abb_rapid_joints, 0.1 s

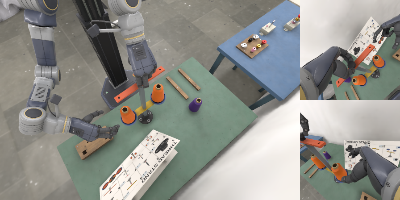R joints 55 42 -36 78 77 -85 -1, 533 -263 333, -10 72 -69, 99 16 2, 80, tips 15 -1 124, 23 94 126, 6 94 126, -10 40 66, -21 39 60. L joints 5 107 -91 82 74 -74 65, 521 -88 448, -1 0 -100, -96 28 1, 23, tips 15 -29 124, 24 -66 125, 7 -66 125, -9 -41 58, -21 -40 53. Torso joints 690. Base. Camera 767 -222 900, -33 23 -92, 61 79 -1
T_ROB_R: MoveAbsJ [54.7,41.7,-35.9,78.0,77.1,-85.5,-1.5], vmax, fine, tool0;
T_ROB_R: g_MoveTo 80.2;
T_ROB_R: Set_thumb [14.6,-1.1,124.4];
T_ROB_R: Set_index [23.4,94.0,125.6];
T_ROB_R: Set_middle [6.0,94.1,125.6];
T_ROB_R: Set_ring [-9.6,39.8,66.0];
T_ROB_R: Set_little [-21.4,38.9,59.7];
T_ROB_L: MoveAbsJ [5.1,106.9,-91.4,81.8,74.2,-73.9,64.9], vmax, fine, tool0;
T_ROB_L: g_MoveTo 22.6;
T_ROB_L: Set_thumb [14.9,-28.6,123.9];
T_ROB_L: Set_index [23.6,-66.2,125.2];
T_ROB_L: Set_middle [6.8,-66.2,124.6];
T_ROB_L: Set_ring [-9.4,-40.9,58.1];
T_ROB_L: Set_little [-21.3,-40.4,53.1];
Set_torso [690.1];
Set_base [0.0,0.0,0.0];

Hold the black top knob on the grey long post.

T_ROB_R: Set_thumb [14.6,-1.0,124.4];
T_ROB_R: Set_index [23.4,94.0,125.7];
T_ROB_R: Set_middle [6.0,94.7,125.6];
T_ROB_R: Set_ring [-9.7,39.7,65.9];
T_ROB_R: Set_little [-20.9,39.0,59.1];
T_ROB_L: MoveAbsJ [5.6,106.6,-91.1,82.0,74.4,-73.1,63.3], vmax, fine, tool0;
T_ROB_L: g_MoveTo 7.8;
T_ROB_L: Set_thumb [19.9,-64.6,107.9];
T_ROB_L: Set_index [21.1,-45.7,118.2];
T_ROB_L: Set_middle [5.7,-47.6,116.6];
T_ROB_L: Set_ring [-9.5,-41.3,57.1];
T_ROB_L: Set_little [-21.0,-40.7,52.6];
Set_base [-0.1,0.0,0.0];
